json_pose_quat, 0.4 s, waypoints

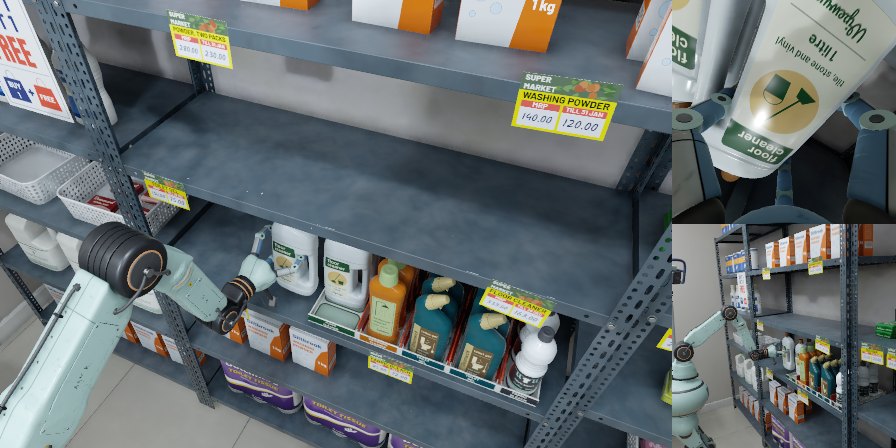R 691 -76 178, 99 -13 0, 13 99 1, 102, tips 0 -63 146, 50 31 146, -47 29 147. Base. Camera -35 -556 1071, 66 30 -69, 42 -91 0
{"arm": {"position": [0.691, -0.076, 0.178], "rotation": [0.707, 0.048, 0.705, -0.043], "gripper": 0.102, "thumb": [0.000, -0.063, 0.146], "index": [0.050, 0.031, 0.146], "middle": [-0.047, 0.029, 0.147]}, "base": [0.000, 0.000, 0.000]}

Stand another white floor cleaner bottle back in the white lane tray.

{"arm": {"position": [0.649, -0.162, 0.190], "rotation": [0.710, 0.030, 0.702, -0.042], "gripper": 0.087, "thumb": [0.000, -0.041, 0.146], "index": [0.042, 0.022, 0.147], "middle": [-0.036, 0.007, 0.145]}}
